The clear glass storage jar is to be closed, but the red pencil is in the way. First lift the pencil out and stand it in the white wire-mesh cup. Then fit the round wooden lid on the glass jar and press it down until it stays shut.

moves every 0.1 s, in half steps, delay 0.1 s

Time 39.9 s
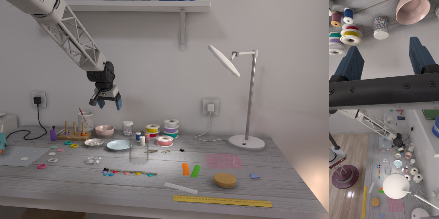C515 R440585567512589544404500528078e401461415

R581508425498510498503
R581506425500512500500
R580506428500512500500
R581508425498512500500
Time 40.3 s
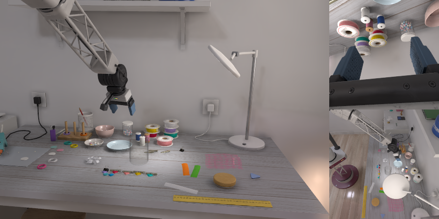C515 R458587551516589542407500536081e407457406

R581508425498512500503
R581508425498510500500
R582508427498510500500
R581506425498512500500
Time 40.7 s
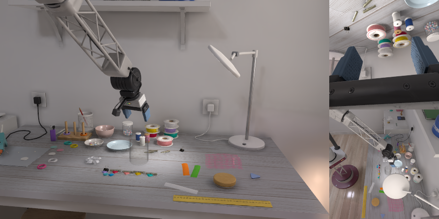C515 R475588535519590540410500543084e414454398

R581506425498512500503
R579508426498512500500
R579508426500512500500
R582506427500510500500
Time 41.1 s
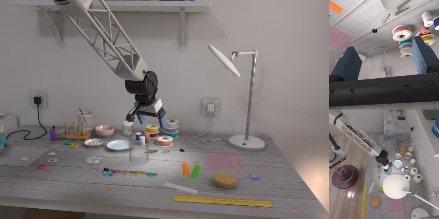C515 R493590519522590537414500551087e420452391

R582508427498510500503
R581508425498512500500
R581508425498512500500
R581508425498510500500
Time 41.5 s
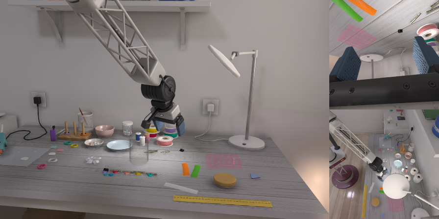C515 R510592503525590535418500558090e426451384

R579512426500510500503
R580520428500512500500
R578530430498512500500
R574544432498512500500
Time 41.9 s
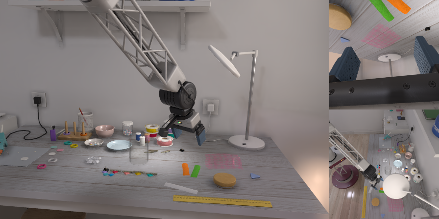C515 R527594486527591533423500564093e434451378

R570552435498512500500
R563560442498512500500
R552562451500512500500
R536554465500510500500
